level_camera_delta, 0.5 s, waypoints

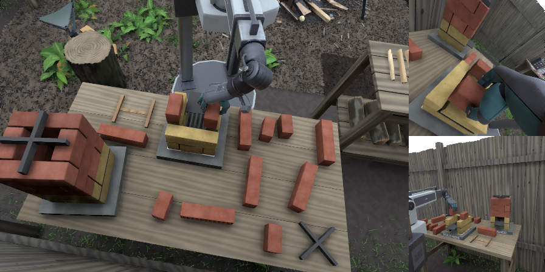R 61 742 464, -1 100 0, -99 -1 16, 45, tips 15 17 122, 21 77 123, 4 77 123, -13 77 120, -28 76 107. Base. Camera 990, 4 90 44, 100 -4 0

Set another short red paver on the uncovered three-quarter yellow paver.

R510500510500499499485t499526492i500486498m500493499r501496499l500498500 B500500500
